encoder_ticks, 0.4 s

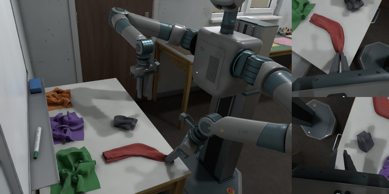R joints 105 35 -104 135 -85 77 -3, 418 -126 892, 0 0 -100, 98 19 0, 26. L joints 98 71 -122 138 62 -43 21, 459 250 796, 30 -40 -87, -80 -59 0, 7. Torso joints 616. Base. Camera 867 813 1469, -39 -78 -49, -91 42 5
3247,2446,864,3586,1081,2928,2018,26,3158,2860,663,3615,2752,1556,2286,7,616,0,0,2048

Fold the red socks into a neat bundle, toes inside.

3247,2446,864,3586,1081,2928,2017,26,3174,2833,666,3611,2784,1517,2294,5,616,0,0,2048
